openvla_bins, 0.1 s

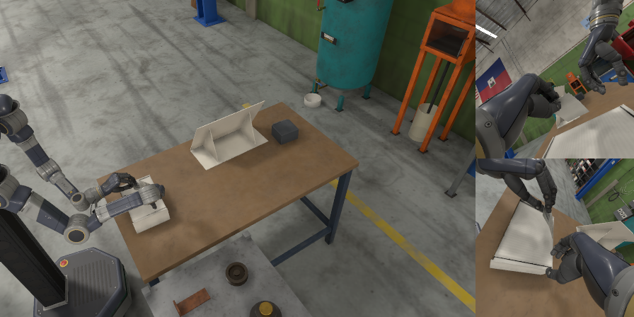R -373 198 1590, 3 67 74, -20 -72 66, 30, tips 15 25 125, 21 69 126, 4 70 126, -12 70 122, -27 72 109. L -479 118 1629, 77 4 63, -40 81 44, 0, tips 15 -41 124, 21 -52 125, 4 -53 125, -12 -49 121, -28 -49 110. Base. Camera 2186, -4 -72 -69

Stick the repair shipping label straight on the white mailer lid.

128 128 128 128 128 128 79 128 128 128 128 128 128 128 128 128 128 128 128 128 128 128 128 128 128 128 128 128 0 128 128 128 128 128 128 128 128 128 128 128 128 128 128 128 128 128 128
